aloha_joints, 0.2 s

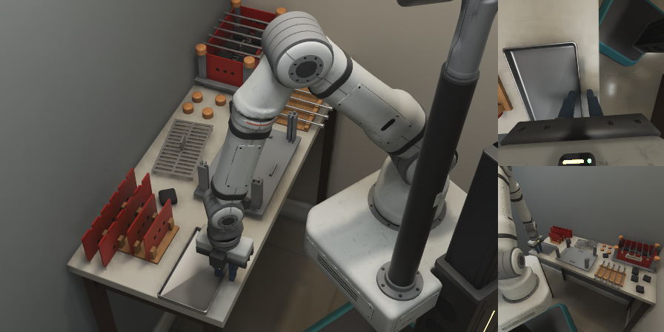R joints -70 37 129 0 14 126, 199 375 20, 0 1 -100, -84 -54 0, 22. Torso joints 545. Base. Camera -520 819 1271, 56 -39 -73, -57 -82 0
[-1.214, 0.644, 2.248, 0.001, 0.245, 2.208, 0.20, 0.545, 0.000, 0.000, 0.000]

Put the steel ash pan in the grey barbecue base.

[-1.215, 0.643, 2.250, 0.001, 0.243, 2.208, 0.01, 0.545, 0.000, 0.000, 0.000]
